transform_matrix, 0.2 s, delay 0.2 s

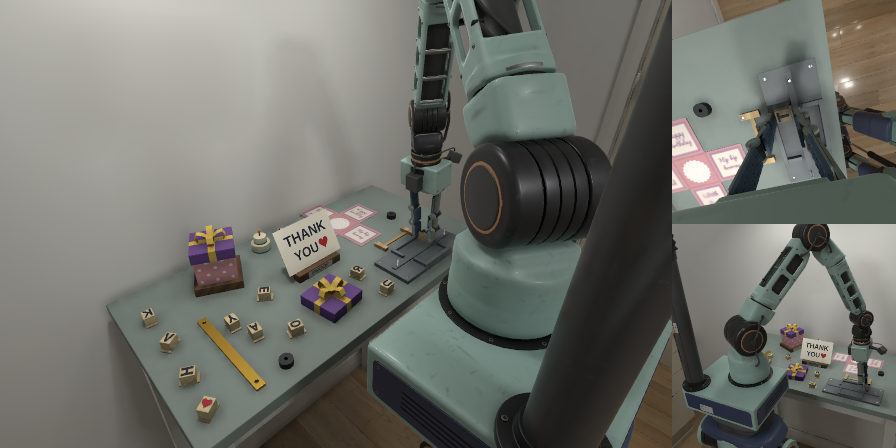R 347 -307 861, -2 -9 -100, -100 0 2, 31. Base. Camera -98 383 1358, 63 -58 -51, -69 -73 -3
matrix: -0.003 -1.000 -0.015 0.347 -0.996 0.005 -0.086 -0.307 0.086 0.015 -0.996 0.861; gripper: 0.031
base: 0.000 0.000 0.000

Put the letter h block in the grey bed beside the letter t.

matrix: 0.023 -1.000 -0.015 0.347 -0.996 -0.022 -0.086 -0.294 0.086 0.017 -0.996 0.891; gripper: 0.035
